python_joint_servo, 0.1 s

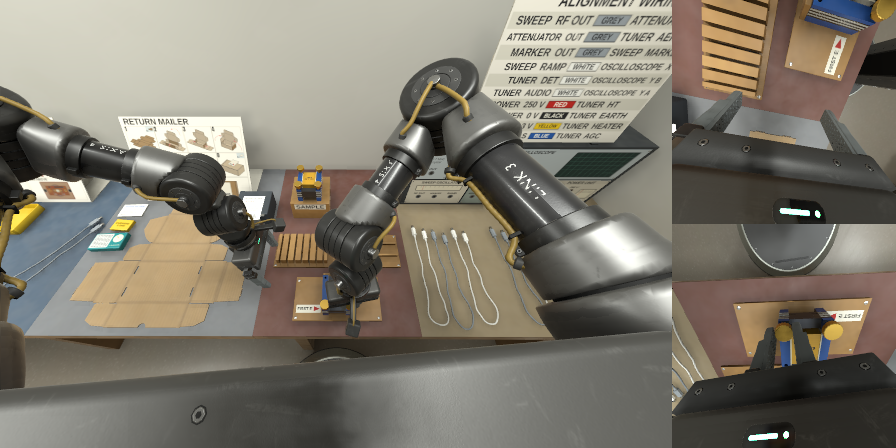R joints 97 -7 -123 131 -59 -15 36, 288 -54 92, -1 0 -100, -11 99 0, 24. L joints 99 29 -121 126 -51 -8 87, 404 151 123, -1 -21 -98, -100 8 0, 110. Torso joints 783. Base. Head -4 54. Camera 123 -5 669, 59 -5 -81, -8 -100 0
right.servo_j([1.695, -0.129, -2.140, 2.289, -1.030, -0.263, 0.627])
right.gripper.move(0.024)
left.servo_j([1.735, 0.500, -2.114, 2.194, -0.894, -0.134, 1.513])
left.gripper.move(0.110)
torso.move(0.783)
base.move(0.000, 0.000, 0.000)
head.move(-0.077, 0.944)

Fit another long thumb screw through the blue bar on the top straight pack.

right.servo_j([1.687, -0.125, -2.145, 2.285, -1.027, -0.272, 1.140])
right.gripper.move(0.013)
left.servo_j([1.731, 0.499, -2.115, 2.190, -0.892, -0.137, 1.510])
torso.move(0.785)
